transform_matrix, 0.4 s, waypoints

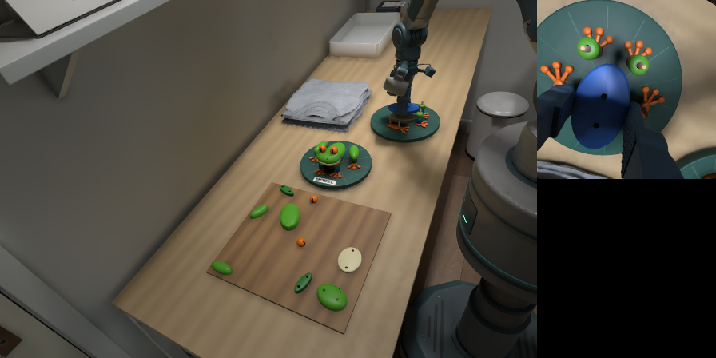R 352 -385 73, 0 9 -100, 7 99 9, 57. Base. Camera 302 673 748, 38 -65 -66, -92 -35 -18
matrix: -0.998 0.065 0.004 0.352 0.065 0.994 0.088 -0.385 0.002 0.088 -0.996 0.073; gripper: 0.057
base: 0.000 0.000 0.000

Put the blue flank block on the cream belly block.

matrix: -0.998 0.065 0.004 0.352 0.065 0.994 0.088 -0.385 0.002 0.088 -0.996 0.063; gripper: 0.052
